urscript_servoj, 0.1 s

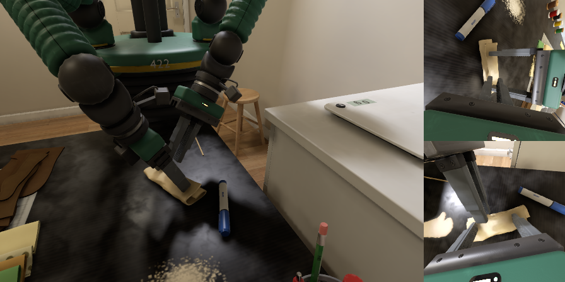R joints 15 68 40 75 -15 54 -102, 534 -21 27, -20 39 -90, 89 46 0, 89. L joints 28 54 44 118 -14 0 24, 507 -5 58, 28 -54 -79, 13 -80 59, 13. Torso joints 588. Base. Camera 970 -34 362, -83 21 -51, 25 97 -1
servoj([0.2597, 1.1866, 0.6901, 1.3098, -0.2597, 0.9499, -1.7735]) # right
rq_move(49) # right
servoj([0.4822, 0.9344, 0.7653, 2.0516, -0.2486, 0.0056, 0.4173]) # left
rq_move(225) # left
set_torso([0.588])
set_base([0.000, 0.000, 0.0000])

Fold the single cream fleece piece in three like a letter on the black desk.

servoj([0.2601, 1.1863, 0.6903, 1.3107, -0.2597, 0.9486, -1.7737]) # right
servoj([0.5115, 0.9374, 0.7925, 2.0401, -0.4646, 0.0310, 0.1893]) # left
set_base([0.000, 0.000, -0.0001])
